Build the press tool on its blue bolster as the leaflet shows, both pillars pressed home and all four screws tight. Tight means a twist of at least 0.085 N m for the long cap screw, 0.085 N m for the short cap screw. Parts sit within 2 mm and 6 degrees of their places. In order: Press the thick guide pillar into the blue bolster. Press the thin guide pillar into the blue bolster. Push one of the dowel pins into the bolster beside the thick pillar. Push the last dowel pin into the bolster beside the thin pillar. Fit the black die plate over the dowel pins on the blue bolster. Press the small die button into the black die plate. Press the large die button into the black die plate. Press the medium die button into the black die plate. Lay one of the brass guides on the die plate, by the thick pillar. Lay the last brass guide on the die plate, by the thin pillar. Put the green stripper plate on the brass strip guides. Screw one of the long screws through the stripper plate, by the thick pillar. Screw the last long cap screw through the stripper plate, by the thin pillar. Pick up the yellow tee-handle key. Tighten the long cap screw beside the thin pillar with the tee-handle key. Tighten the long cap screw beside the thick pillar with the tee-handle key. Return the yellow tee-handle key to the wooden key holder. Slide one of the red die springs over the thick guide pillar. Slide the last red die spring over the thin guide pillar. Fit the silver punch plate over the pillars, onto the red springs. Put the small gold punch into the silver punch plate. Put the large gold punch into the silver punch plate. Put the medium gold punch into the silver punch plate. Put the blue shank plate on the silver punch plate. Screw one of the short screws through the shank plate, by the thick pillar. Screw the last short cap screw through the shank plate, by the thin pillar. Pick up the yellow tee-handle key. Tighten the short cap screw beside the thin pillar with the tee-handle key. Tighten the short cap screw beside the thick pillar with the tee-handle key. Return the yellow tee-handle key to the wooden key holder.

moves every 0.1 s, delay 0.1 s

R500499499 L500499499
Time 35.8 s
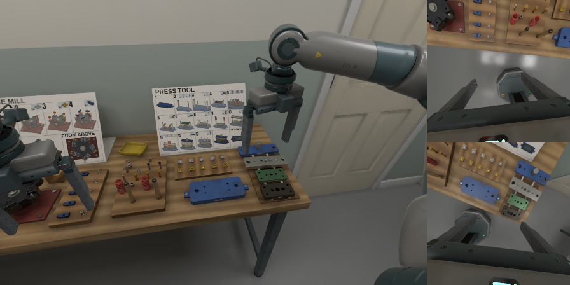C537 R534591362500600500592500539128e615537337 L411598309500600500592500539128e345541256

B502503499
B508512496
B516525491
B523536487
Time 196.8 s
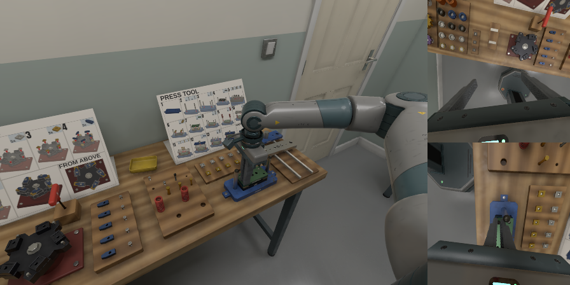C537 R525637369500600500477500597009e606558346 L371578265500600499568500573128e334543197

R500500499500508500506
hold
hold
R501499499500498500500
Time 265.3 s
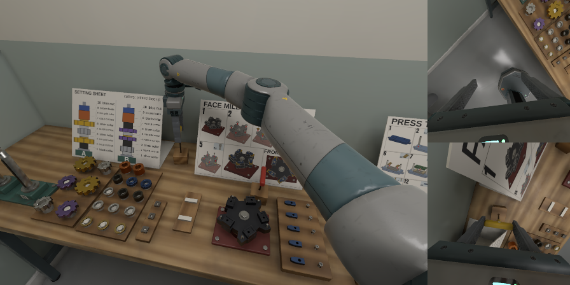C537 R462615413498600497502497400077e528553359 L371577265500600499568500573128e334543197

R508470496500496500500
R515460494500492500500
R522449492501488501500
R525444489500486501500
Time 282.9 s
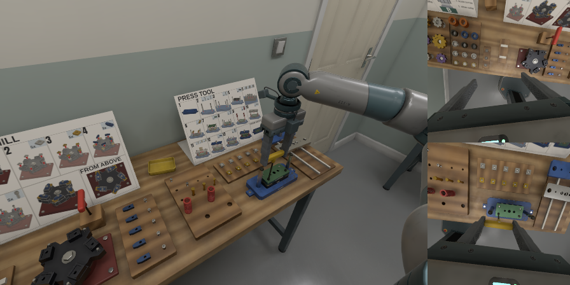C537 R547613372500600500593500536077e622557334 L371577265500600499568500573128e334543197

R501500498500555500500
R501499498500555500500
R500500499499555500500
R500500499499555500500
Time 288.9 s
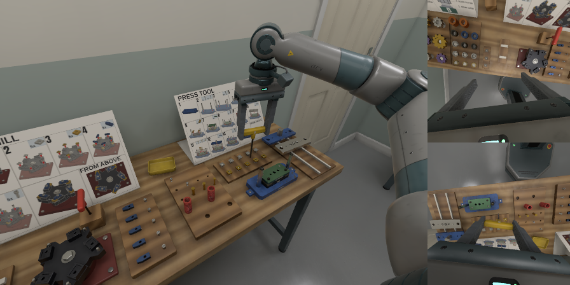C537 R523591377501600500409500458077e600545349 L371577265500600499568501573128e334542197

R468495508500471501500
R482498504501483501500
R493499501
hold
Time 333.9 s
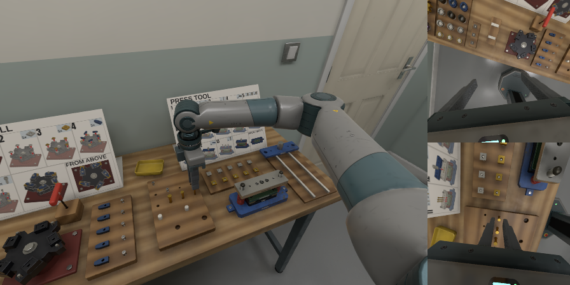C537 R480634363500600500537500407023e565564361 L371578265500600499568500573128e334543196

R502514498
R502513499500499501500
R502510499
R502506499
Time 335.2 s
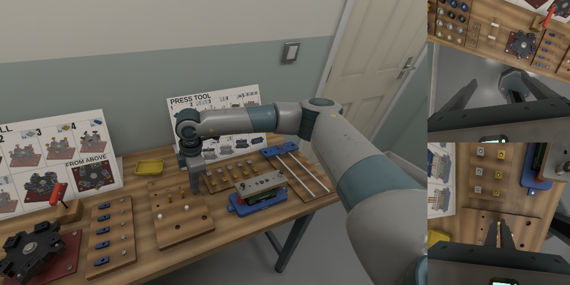C537 R480640362500600500537500407009e565568360 L371578265500600499568500573128e334543196

hold
R501486499
R504472499
R516459498
R531456497
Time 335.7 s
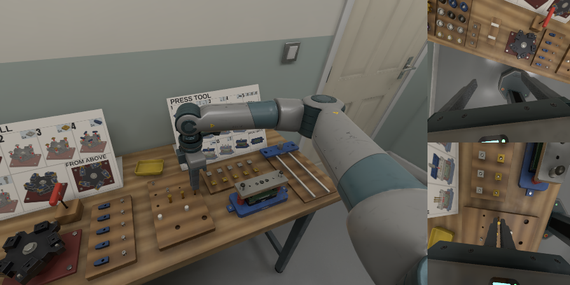C537 R482632362500600500538500407009e567564360 L371578265500600499568500573128e334543196

R546457496
R553461496e548477488 Le500499502
R556464496
R557465495
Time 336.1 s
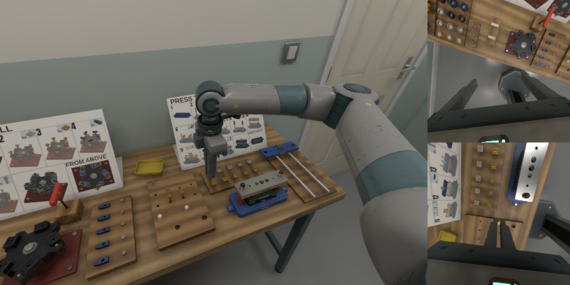C537 R499617361499600500537501407009e584555356 L371578265500600499568500573128e334542196

R557466495
R558470495
R558486495
R556503496
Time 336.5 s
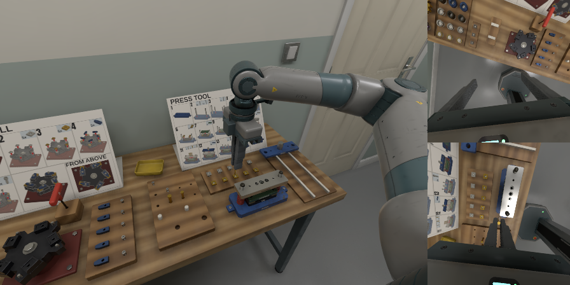C537 R519607359499600500538501407009e603552348 L371578265500600499568500573128e334542196

R545517496
R532522497
R517520498
R507516499e505504496
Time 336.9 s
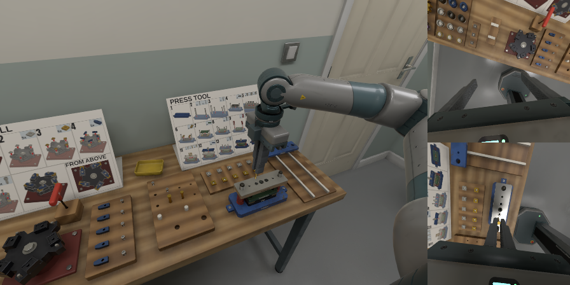C537 R532614359500600500537500407009e615555340 L371578265500600499568500573128e334542196

R501509499
hold
R500500499
hold
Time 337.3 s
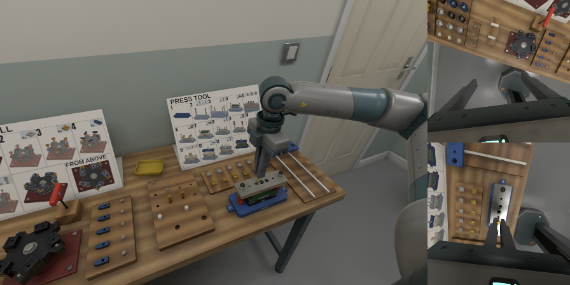C537 R533617359500600500537500407009e615556340 L371578265500600499568500573128e334542196

hold
hold
hold
R499499499
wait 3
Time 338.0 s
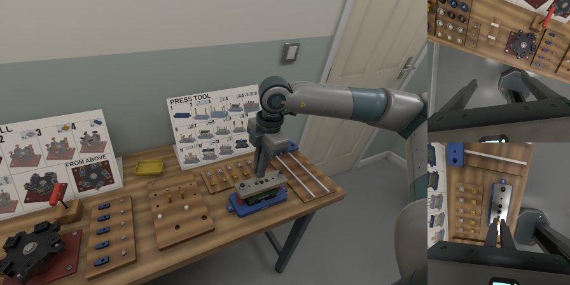C537 R532617359500600500537500407009e615556340 L371578265500600499568500573128e334542196

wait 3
R501500499
R501502499
R501505499501500500500
R501506499
R501506500
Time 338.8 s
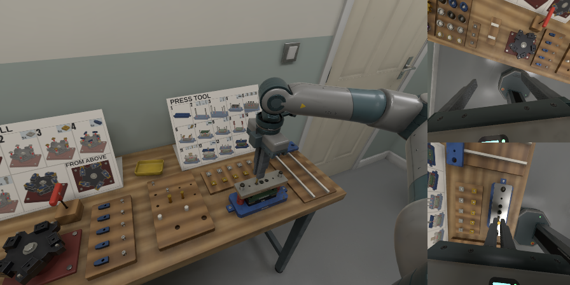C537 R532618358500600500538500407009e615556340 L371578265500600499568500573128e334542196

R500506500
R500506500
R500506499
R500499499
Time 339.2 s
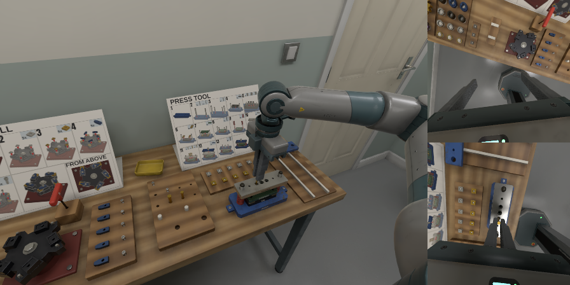C537 R532620359500600501537501407009e615557340 L371578265500600500568500573128e334543197

hold
hold
hold
hold
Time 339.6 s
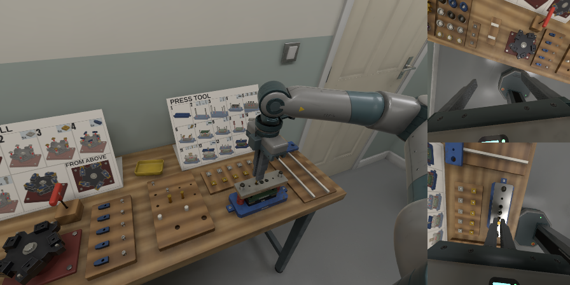C537 R532619359500600500537500407009e615557340 L371578265500600499568501573128e334542196

hold
hold
R500500500
hold
R500500499
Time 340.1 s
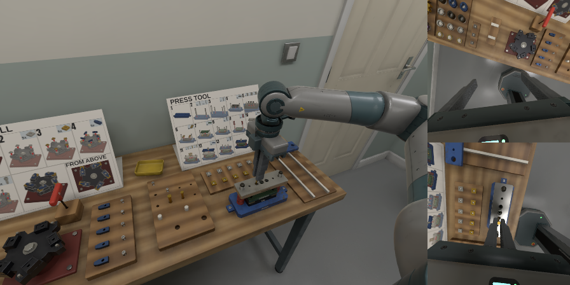C537 R532620359500600501537501407009e615557340 L371578265500600499568500573128e334542196

hold
R500500498
hold
R501500498
R502500498
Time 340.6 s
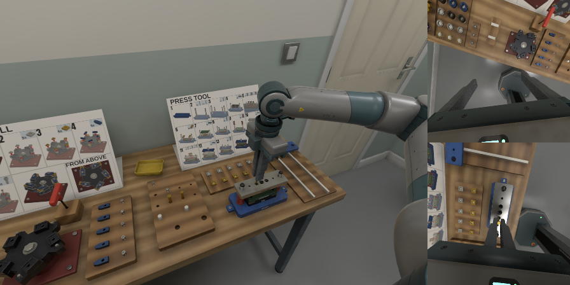C537 R532620359500600501537501407009e615557340 L371578265500600499568500573128e334542196

hold
R502500499
R502499500
R501499501
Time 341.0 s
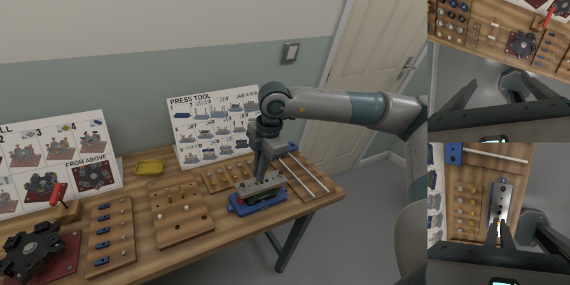C537 R532620358500600501538501407009e615557340 L371578265500600499568500573128e334542196

hold
R500499501
hold
hold
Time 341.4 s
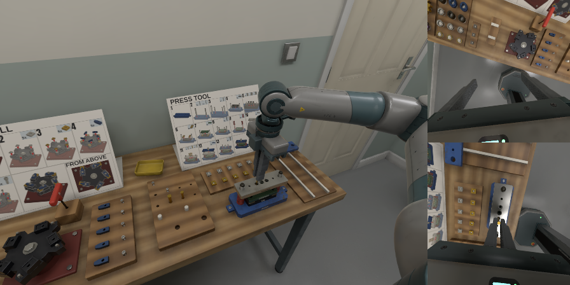C537 R532620359500600500537500407009e615557340 L371578265500600499568500573128e334542196

R499500500
R499500499
hold
hold
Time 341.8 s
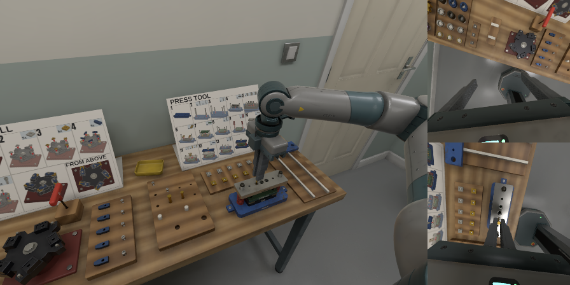C537 R532620359500600500537500407009e615557340 L371578265500600499568500573128e334542196

R501500499500500500500
R501502499
R501504499
R501505499
R501505499
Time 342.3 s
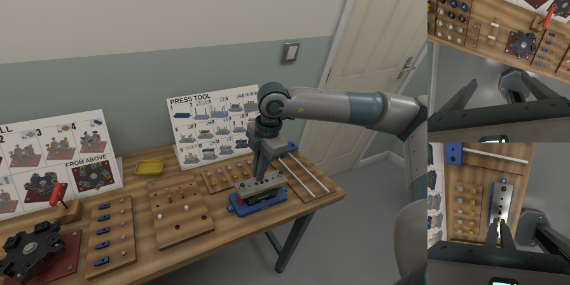C537 R532621359500600500537500407009e615558340 L371578265500600499568500573128e334542196

R500505499
R500506499
R500506499
R501505499
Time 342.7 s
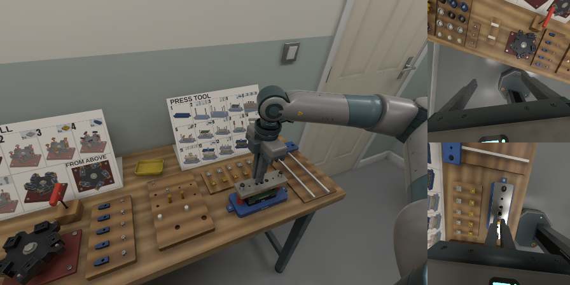C537 R532623359500600500537500407009e615559340 L371578265500600499568500573128e334542196

R501505499
R501505499
R500505499
R500505499
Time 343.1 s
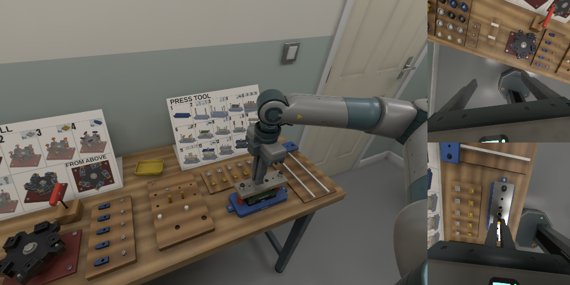C537 R532625359500600501537501407009e615560340 L371578265500600499568500573128e334542196

R500506499
R501506499
hold
hold
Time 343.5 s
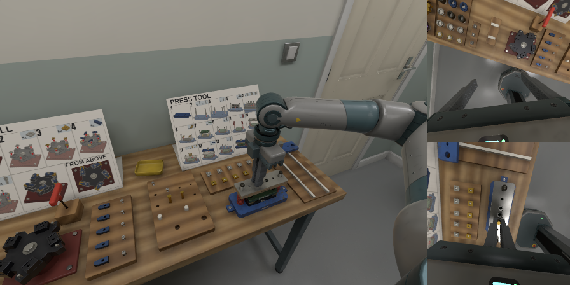C537 R532627359500600500537500407009e615561340 L371578265500600499568500573128e334542196

hold
hold
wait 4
R501499499500500500510
hold
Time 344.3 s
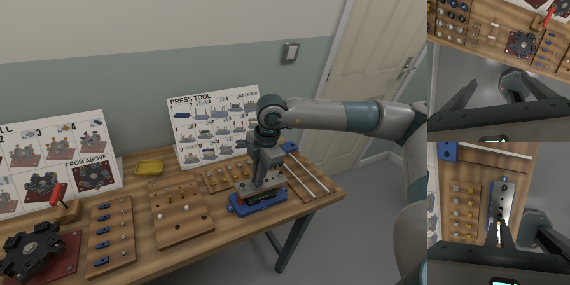C537 R532628359500600501537500407019e615561340 L371578265500600499568500573128e334542196

hold
hold
R501497499
R501491499
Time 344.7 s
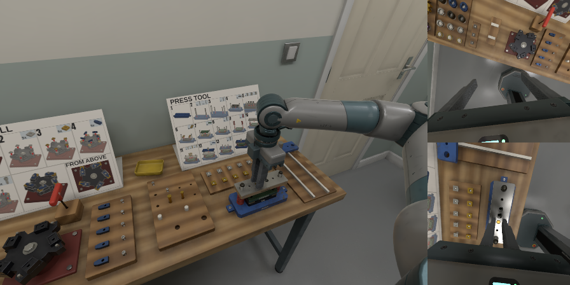C537 R532627359500600500537500407019e615560340 L371578265500600499568500573128e334542196

R496482499
R486471498
R472469498
R457475497e460487526
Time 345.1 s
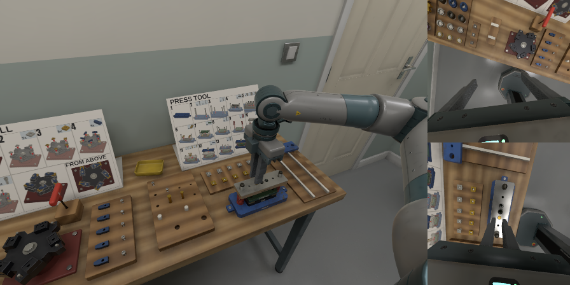C537 R528619358500600501537501407019e611558343 L371578265500600499568501573128e334542196

R447486496500500500509
R442496496
R442504495
R442510495
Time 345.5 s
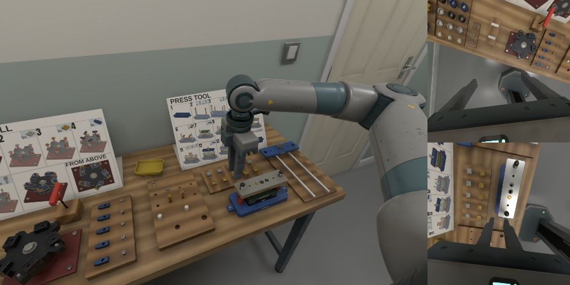C537 R508616357500600500537500407028e592555353 L371578265500600499568501573128e334542196

R443514495
R443516495
R443516495e442507514
R442516496500500501500 Le500499502
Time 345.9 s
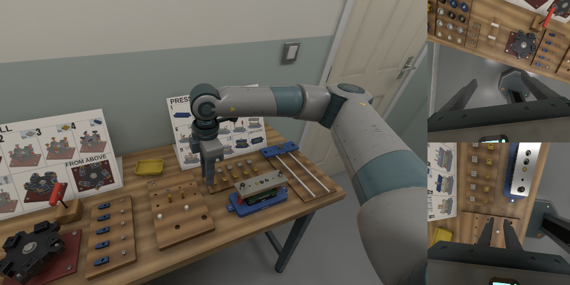C537 R487621356501600500537500407028e571558360 L371577265500600499568501573128e334542196

R444516496
R446517496
R454518496
R465517497
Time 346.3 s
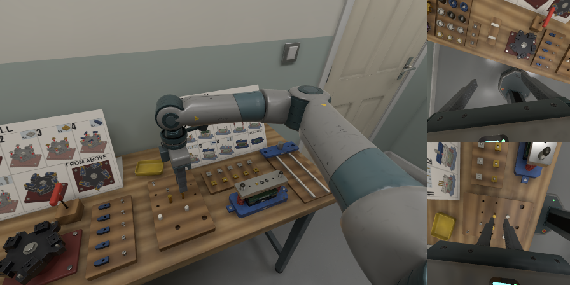C537 R467629354501600500537500407028e551561362 L371578265500600499568500573128e334543196

R476514498
R486512499
R494508499
R498504499
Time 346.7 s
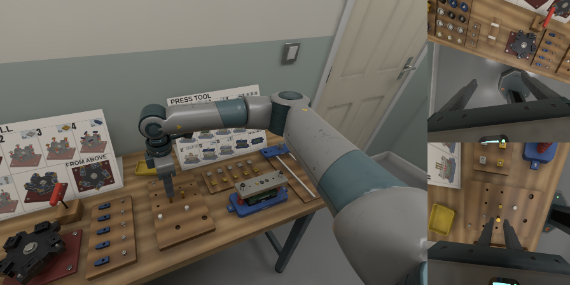C537 R460633354500600500537500407028e544564362 L371578265500600499568500573128e334542196

hold
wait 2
R502499500
hold
R503499501
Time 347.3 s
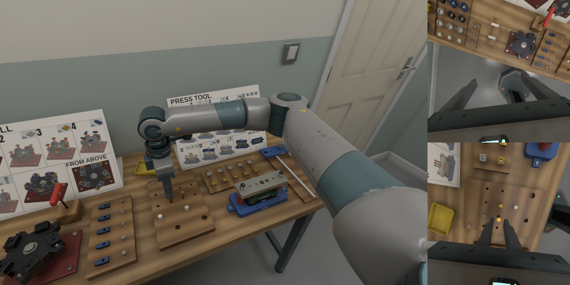C537 R459634354500600500537500407028e544565362 L371578265500600499568500573128e334542196

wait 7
R501499499
hold
R500499499
hold
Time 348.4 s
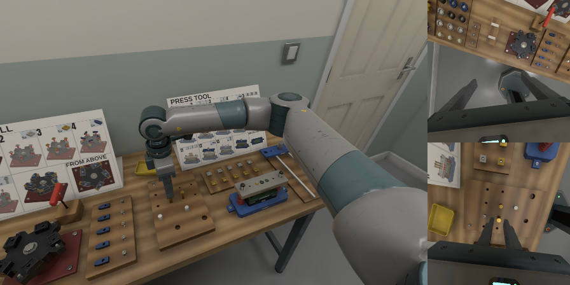C537 R460634354500600500537500407028e545564362 L371578265500600499568500573128e334542196

R501499499
hold
hold
R501505499
R501510499
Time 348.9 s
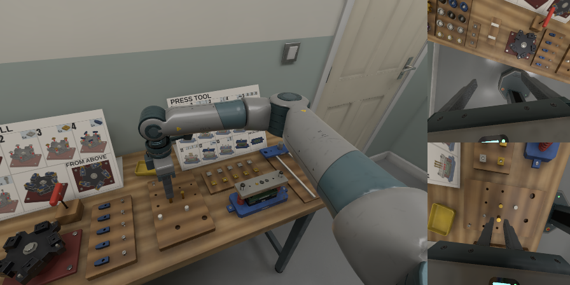C537 R460634354500600500537500407028e545565362 L371578265500600499568500573128e334542196

R501514499
R501513499
R501510499
R502506499
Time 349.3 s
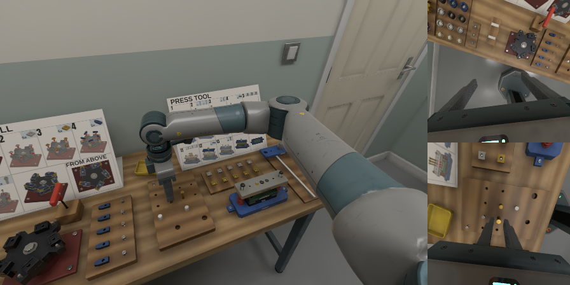C537 R459639354500600500537500407028e544568361 L371578265500600499568500573128e334542196

R502503500
hold
hold
R501499500500500500473
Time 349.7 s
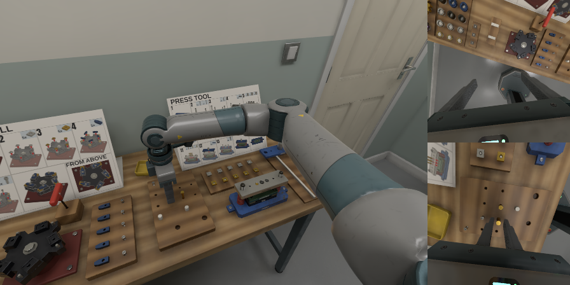C537 R460640354500600500537500407028e545568361 L371578265500600499568500573128e334542196

hold
hold
R501499499
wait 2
R501485499
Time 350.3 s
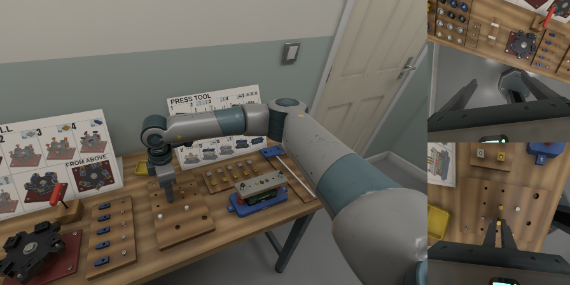C537 R460640354500600500537500407013e544568361 L371578265500600499568500573128e334542196

R503471500
R511455500
R523450500
R539454502
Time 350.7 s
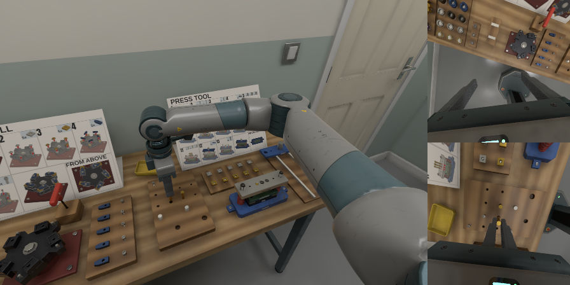C537 R462629354500600500537500407013e548561362 L371578265500600499568500573128e335542196

R552465504
R561474504
R564478504
R564479504
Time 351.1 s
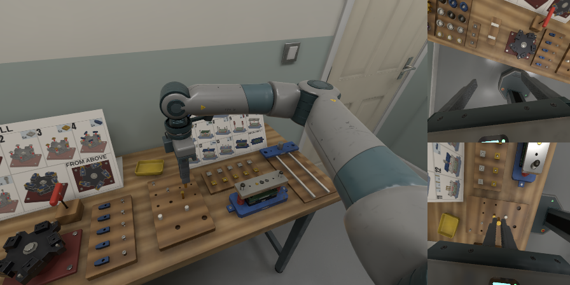C537 R480617356499600501537501407013e568555360 L371578265500600499568500573128e334543196

R564480504
R564480505
R565480505e560490478
R565484504
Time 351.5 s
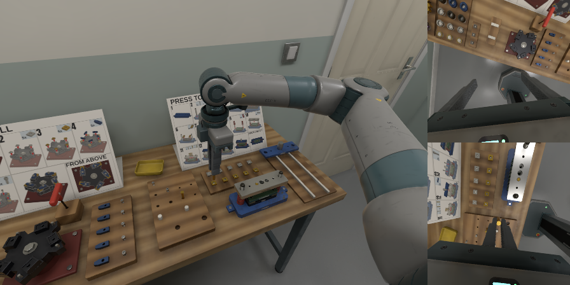C537 R503609358499600500537501407013e590552354 L371578265500600499568500573128e334543196

R565490504
R563502504
R559513504
R547520503
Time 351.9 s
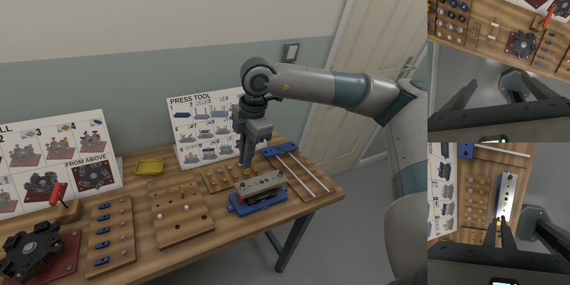C537 R526607359499600500537500407013e611553343 L371578265500600500568500573128e334542196

R534522502
R518519501
R507515500
R501509499
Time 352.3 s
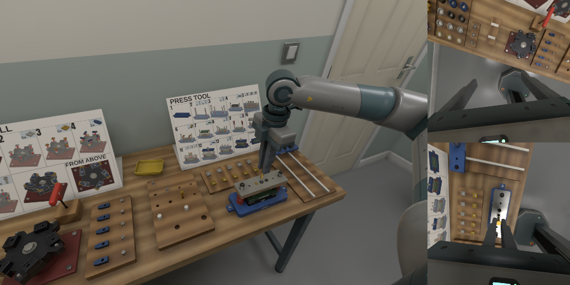C537 R537615360500600500537500407013e618557337 L371578265500600499568500573128e334542196

hold
hold
hold
hold
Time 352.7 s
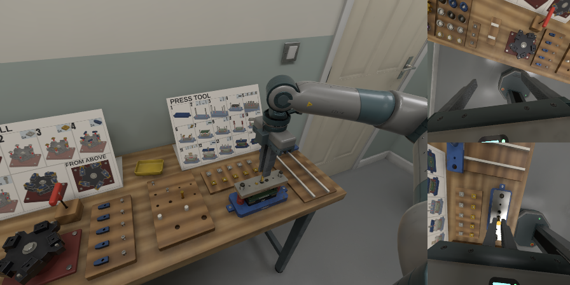C537 R537616360500600500537500407013e618557337 L371578265500600499568500573128e334542196

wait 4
R500499499
hold
hold
R500500499
R500502500
R499504500
R500505500
R500506500
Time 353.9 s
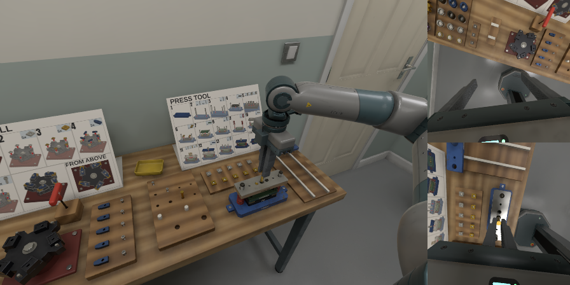C537 R536618360500600500537500407013e618557338 L371578265500600499568500573128e334542196

R501506499
R501506499
R500506499
R500506500e499498501
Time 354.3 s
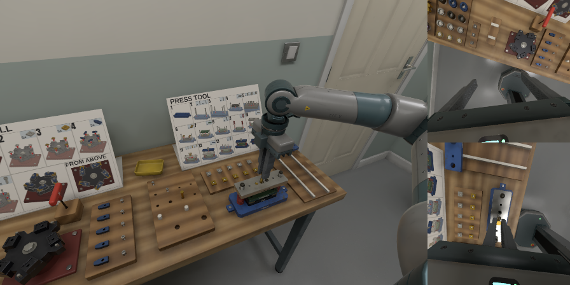C537 R537620360500600500537500407013e618559338 L371578265500600499568500573128e334542196

R500506500e498499501
R500505500
R500506499
R500506499
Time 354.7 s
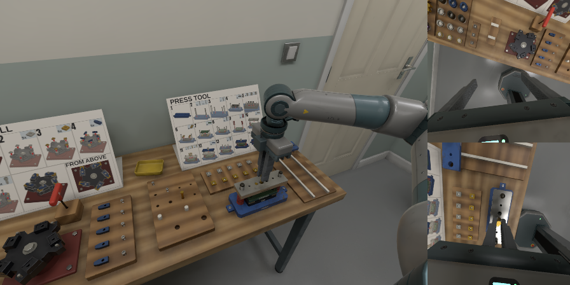C537 R537623361500600500537500407013e618559338 L371578265500600499568500573128e334543196

R500506499
R500506499
R500506499
R500506499
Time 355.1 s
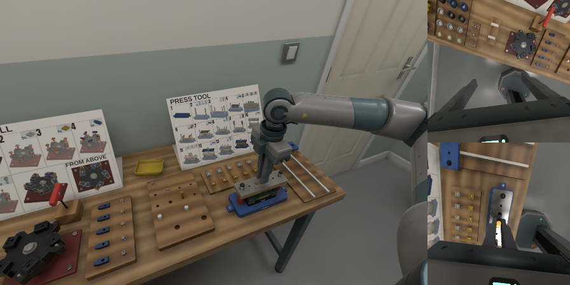C537 R536625360500600500537500407013e618560337 L371578265500600499568501573128e334543196

R500505499
R500504499
hold
hold
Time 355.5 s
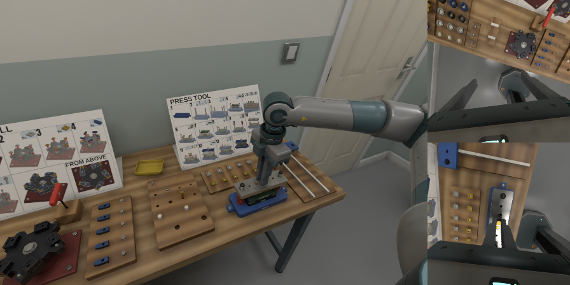C537 R537627360500600500537500407013e618560337 L371578265500600499568501573128e334543196

hold
R500499499500500500510
hold
hold
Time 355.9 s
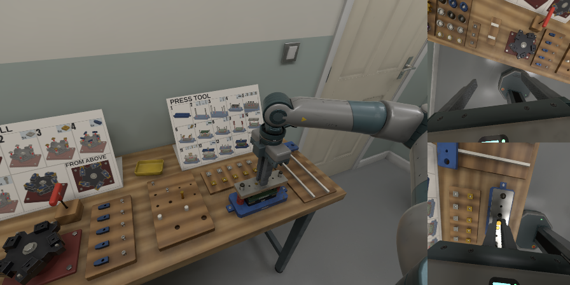C537 R536627360500600500537500407023e618560337 L371578265500600499568500573128e334543196

hold
hold
R501494499
R498488499
R487478499
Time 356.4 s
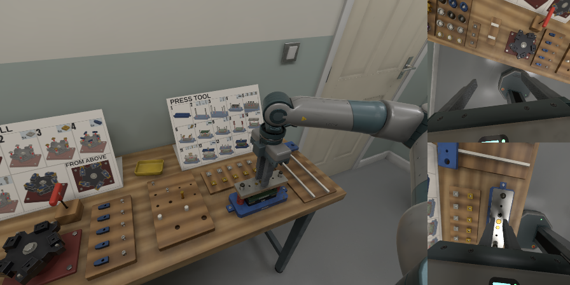C537 R536626360500600500537500407023e618560337 L371578265500600499568501573128e334542196

R473471499
R458472498
R447478498500500500503e452490531
R441489497e446493532
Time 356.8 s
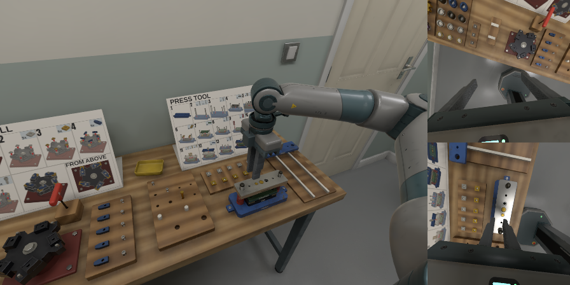C537 R523617360500600500537500407026e606557346 L371578265500600499568501573128e334542196

R439499497
R439509496
R440516496
R441520497
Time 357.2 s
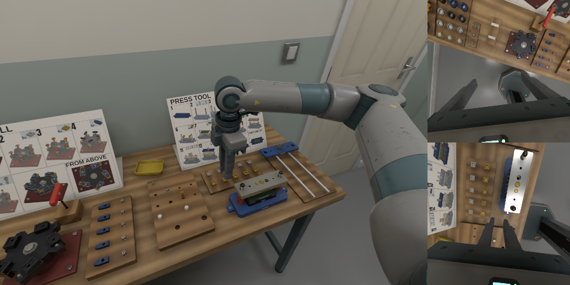C537 R501619359501600500537500407026e585557356 L371578265500600499568501573128e334543196

R441521497
R442521497e443512512
R445521497e445509509
R455520498e455510505 Le500500502
